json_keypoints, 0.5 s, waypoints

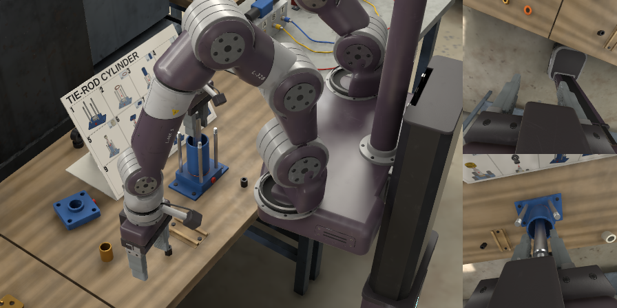R 424 -110 182, -1 0 -100, -15 -99 0, 36. L 252 381 300, 0 -1 -100, 1 -100 1, 66. Base. Camera -247 1064 1321, 32 -66 -67, -90 -44 0
{"right": {"points": [424.8, -109.6, 301.7, 428.4, -82.1, 181.7, 419.8, -137.1, 181.7]}, "left": {"points": [251.3, 381.9, 419.7, 251.9, 337.9, 300.0, 251.4, 424.2, 299.4]}, "base": [0.0, 0.0, 0.000]}

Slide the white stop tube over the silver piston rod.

{"right": {"points": [411.7, -125.8, 367.7, 416.9, -84.3, 247.7, 404.0, -167.1, 247.8]}, "left": {"points": [250.9, 381.7, 420.0, 251.5, 337.8, 300.2, 251.1, 424.0, 299.7]}}
